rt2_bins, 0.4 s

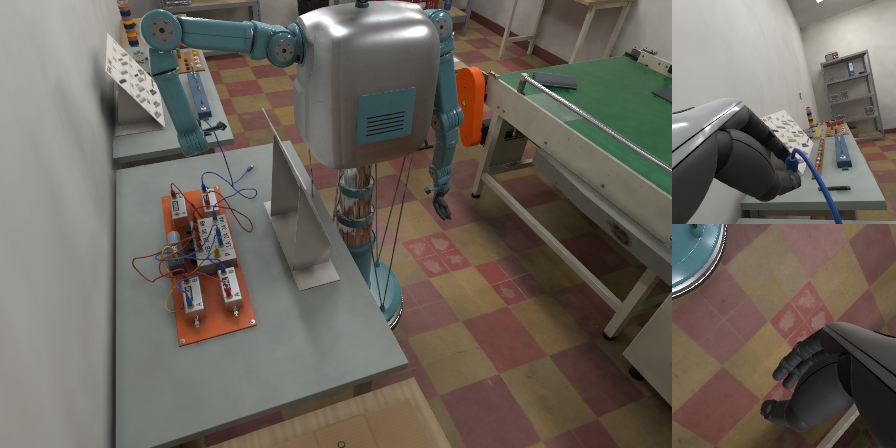R -22 -415 569, -68 -22 -70, 73 -11 -67, 25, tips 15 27 124, 21 67 125, 4 67 126. L 164 491 1082, 69 -31 -65, -71 -41 -56, 2, tips 11 -34 124, 16 -57 126, 7 -45 63. Base. Camera -1169 557 1795, 69 -28 -67, -37 -93 2

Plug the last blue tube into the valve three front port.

0 128 128 128 128 128 128 188 128 128 128 128 128 128 128 128 128 71 146 96 104 168 160 255 128 128 128 128 128 128 128 128 128 128 128 128
